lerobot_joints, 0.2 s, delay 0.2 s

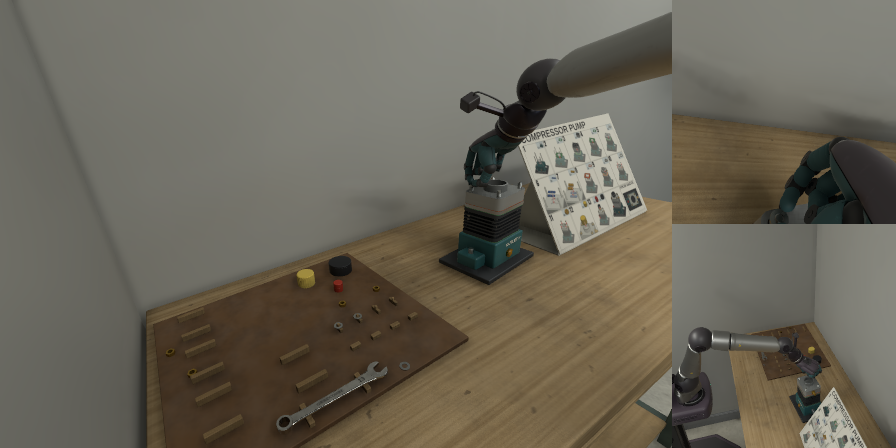R joints 45 29 40 83 -31 37 38, 645 -147 184, 10 16 -98, 87 -50 0, 3, tips 17 33 107, 19 58 109, 6 44 64, -10 42 57, -22 42 52. Torso joints 595. Base. Camera 183 429 417, 82 -42 -40, -48 -87 -9
{"j1.pos": 44.5, "j2.pos": 28.7, "j3.pos": 39.9, "j4.pos": 83.2, "j5.pos": -31.4, "j6.pos": 37.5, "j7.pos": 37.9, "grip.pos": 3, "thumb_x.pos": 16.8, "thumb_y.pos": 33.1, "thumb_z.pos": 106.8, "index_x.pos": 19.1, "index_y.pos": 57.8, "index_z.pos": 108.6, "middle_x.pos": 6.2, "middle_y.pos": 44.4, "middle_z.pos": 64.4, "ring_x.pos": -10.5, "ring_y.pos": 42.4, "ring_z.pos": 57.2, "little_x.pos": -21.9, "little_y.pos": 41.6, "little_z.pos": 52.1, "t1.pos": 594.9, "forward.pos": 0.0, "left.pos": 0.0, "turn_left.pos": 0.0}

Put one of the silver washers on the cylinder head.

{"j1.pos": 44.5, "j2.pos": 29.0, "j3.pos": 39.8, "j4.pos": 83.0, "j5.pos": -31.4, "j6.pos": 37.4, "j7.pos": 37.7, "grip.pos": 0, "thumb_x.pos": 17.6, "thumb_y.pos": 37.5, "thumb_z.pos": 104.5, "index_x.pos": 19.5, "index_y.pos": 52.7, "index_z.pos": 106.2, "middle_x.pos": 6.2, "middle_y.pos": 44.4, "middle_z.pos": 64.4, "ring_x.pos": -10.2, "ring_y.pos": 42.1, "ring_z.pos": 57.3, "little_x.pos": -21.3, "little_y.pos": 40.7, "little_z.pos": 52.8, "t1.pos": 594.9, "forward.pos": 0.0, "left.pos": 0.2, "turn_left.pos": 0.0}
